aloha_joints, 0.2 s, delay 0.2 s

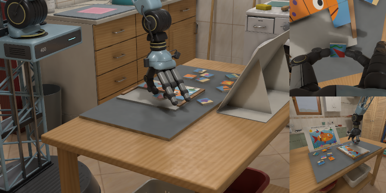R joints -3 38 -8 109 7 30 18, 702 -47 58, 6 -3 -100, 89 -45 6, 39, tips 0 -32 158, 30 118 163, 0 30 160, -30 118 163. Torso joints 493. Camera 1407 -1544 667, -43 83 -35, 89 45 -3
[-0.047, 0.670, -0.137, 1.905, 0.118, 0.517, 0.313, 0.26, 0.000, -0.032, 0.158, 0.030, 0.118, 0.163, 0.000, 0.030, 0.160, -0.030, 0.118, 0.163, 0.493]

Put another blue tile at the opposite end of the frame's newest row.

[0.122, 0.588, 0.131, 2.089, -0.113, 0.409, -0.310, 0.16, 0.000, -0.031, 0.157, 0.030, 0.118, 0.163, 0.000, 0.027, 0.159, -0.030, 0.119, 0.162, 0.493]
